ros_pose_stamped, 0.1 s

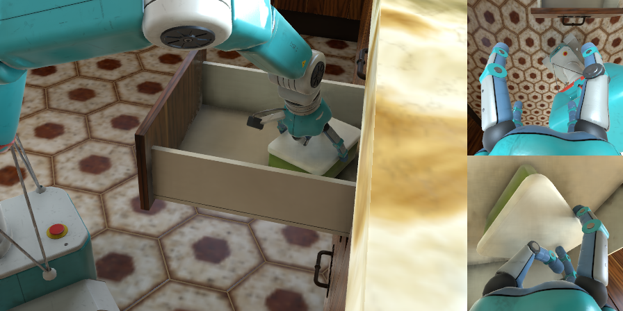R 593 -385 63, 41 16 -90, 84 33 44, 0, tips 0 23 83, 60 0 125, 0 35 123, -65 0 125. L 418 -13 415, 0 0 -100, 0 -100 0, 126, tips 0 73 123, 73 0 123, 0 -73 123, -73 0 123. Camera 26 -982 651, 44 66 -61, 85 -52 5
right_pose: {position: {x: 0.5931, y: -0.3852, z: 0.0631}, orientation: {x: 0.548, y: 0.806, z: 0.186, w: 0.128}}
right_gripper: {position: 0.0000}
right_thumb: {thumb_x: 0.0000, thumb_y: 0.0235, thumb_z: 0.0832}
right_index: {index_x: 0.0604, index_y: 0.0000, index_z: 0.1253}
right_middle: {middle_x: 0.0000, middle_y: 0.0349, middle_z: 0.1230}
right_ring: {ring_x: -0.0654, ring_y: 0.0000, ring_z: 0.1249}
left_pose: {position: {x: 0.4182, y: -0.0130, z: 0.4147}, orientation: {x: 1.000, y: 0.001, z: 0.000, w: 0.000}}
left_gripper: {position: 0.1261}
left_thumb: {thumb_x: 0.0000, thumb_y: 0.0727, thumb_z: 0.1231}
left_index: {index_x: 0.0728, index_y: 0.0000, index_z: 0.1231}
left_middle: {middle_x: 0.0000, middle_y: -0.0728, middle_z: 0.1231}
left_ring: {ring_x: -0.0728, ring_y: 0.0000, ring_z: 0.1231}

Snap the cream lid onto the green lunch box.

right_pose: {position: {x: 0.5922, y: -0.3855, z: 0.0535}, orientation: {x: 0.549, y: 0.806, z: 0.183, w: 0.126}}
right_gripper: {position: 0.0004}
right_thumb: {thumb_x: 0.0000, thumb_y: 0.0234, thumb_z: 0.0833}
right_index: {index_x: 0.0454, index_y: 0.0000, index_z: 0.1272}
right_middle: {middle_x: 0.0000, middle_y: 0.0357, middle_z: 0.1239}
right_ring: {ring_x: -0.0519, ring_y: 0.0000, ring_z: 0.1276}
left_pose: {position: {x: 0.4189, y: -0.0134, z: 0.4144}, orientation: {x: 1.000, y: 0.001, z: 0.000, w: 0.000}}
